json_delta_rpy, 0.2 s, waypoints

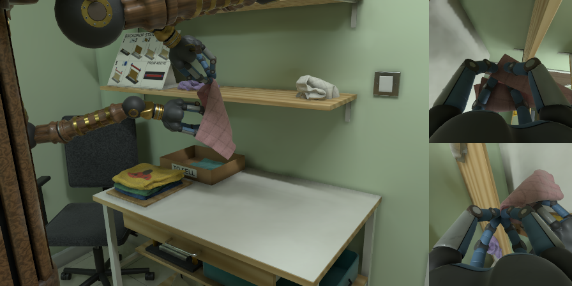R 684 -46 479, 66 -25 -71, -22 83 -50, 3, tips 0 -13 177, 12 2 176, 0 10 175, -9 -1 174. L 703 -17 309, 75 -60 -28, 59 43 68, 24, tips 0 23 177, 21 0 176, 0 -21 176, -21 0 176. Base. Camera -358 -874 617, 76 59 -28, 61 -79 -4

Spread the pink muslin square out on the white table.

{"right": {"position": {"x": -0.1, "y": -0.2, "z": 0.1}, "grip": 0.00, "thumb": {"thumb_x": 0.0, "thumb_y": 6.8, "thumb_z": -3.8}, "index": {"index_x": -9.7, "index_y": -1.8, "index_z": -5.4}, "middle": {"middle_x": -0.2, "middle_y": -8.5, "middle_z": -5.7}, "ring": {"ring_x": 7.7, "ring_y": 1.9, "ring_z": -4.8}}, "left": {"grip": 0.14, "thumb": {"thumb_x": 0.0, "thumb_y": 2.0, "thumb_z": 2.0}, "index": {"index_x": 4.0, "index_y": 0.0, "index_z": 3.0}, "middle": {"middle_x": 0.0, "middle_y": -5.0, "middle_z": 3.0}, "ring": {"ring_x": -4.0, "ring_y": 0.0, "ring_z": 3.0}}}
